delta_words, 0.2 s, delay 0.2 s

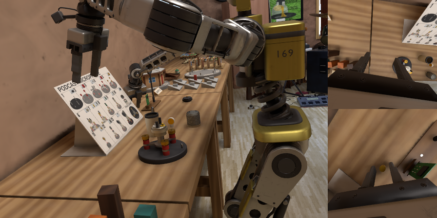R -210 404 1506, -23 92 31, 81 0 58, 37. L -222 109 787, -31 94 13, 39 0 92, 67. Base. Camera 1256, -4 28 96, 99 13 0

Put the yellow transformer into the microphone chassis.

R down 1 close 37 B500500500
